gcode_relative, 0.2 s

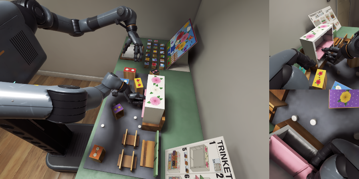R 600 72 114, 100 -8 -1, -2 -5 -100, 4, tips 17 36 123, 24 56 125, 6 56 125, -14 43 56. L 501 304 239, -27 -32 -91, -75 66 0, 96, tips 17 11 122, 28 -100 125, 6 -106 125, -13 -40 67. Base. Camera 547 -357 719, -1 64 -77, 100 4 2

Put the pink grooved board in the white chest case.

T1 G91 G1 X8.0 Y-0.5 Z0.0 A0.0 B0.0 C0.0 S0.0
